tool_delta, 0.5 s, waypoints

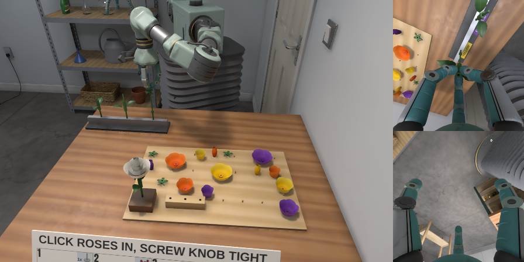R -444 329 1655, 0 100 0, 34 0 -94, 142, tips 0 -82 147, 71 41 147, -71 41 147. L -185 466 959, 1 100 -6, -76 5 65, 5, tips 0 11 146, 9 -5 147, -10 -5 146. Base. Camera 672, 0 58 81, 100 0 0

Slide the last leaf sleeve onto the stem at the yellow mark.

R500501499500500500500 L499502540498498500495t500492496i489506494m510506494 B500500499
